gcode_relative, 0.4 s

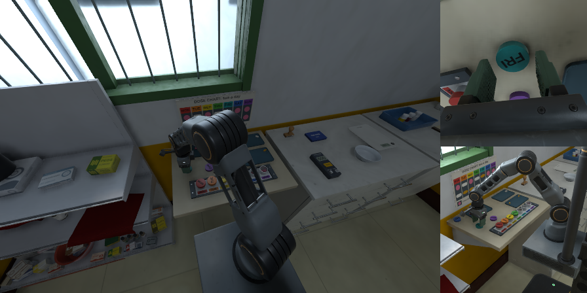R 497 169 36, 0 0 -100, 99 -16 0, 55. Base. Camera 17 142 649, 66 -21 -72, -30 -95 0

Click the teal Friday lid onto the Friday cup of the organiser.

G91 G1 X-0.4 Y0.8 Z-18.8 A0.0 B0.0 C0.0 S15.3
